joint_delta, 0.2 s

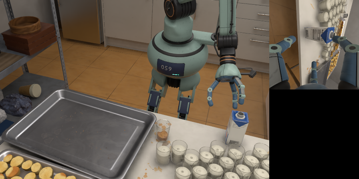R joints -46 28 136 39 -43 23, 378 300 112, 70 21 -68, 69 -44 58, 111, tips 0 -64 146, 55 32 147, -55 31 146. Torso joints 263. Camera 1229 236 720, -77 -28 -58, -35 94 1

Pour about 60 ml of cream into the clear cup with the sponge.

R432569490559357515501t500501500i500499500m500500500
